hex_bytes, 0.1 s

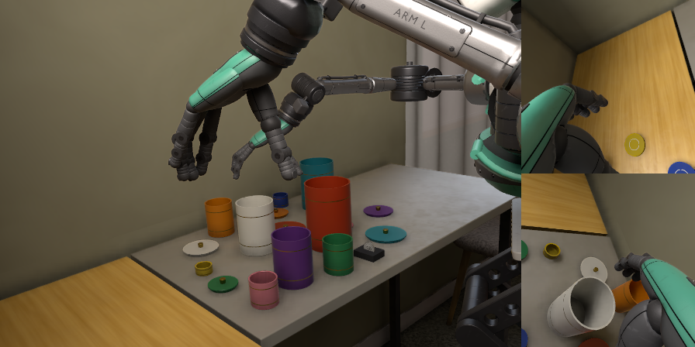R -9 293 1079, -1 100 0, -100 -1 7, 96, tips 15 -27 114, 21 120 115, 4 121 116, -13 122 113, -28 117 92. L -34 131 527, 1 100 0, 90 -1 -45, 96, tips 15 12 123, 21 -106 124, 4 -106 125, -13 -107 122, -28 -104 102. Base. Camera 477, -2 26 97, 100 8 0

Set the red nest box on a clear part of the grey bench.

8076FD7B8804802792000800800800800800800800800800800800800800800800804803800800800800000800800800800800800800800800800800800800800800800800800
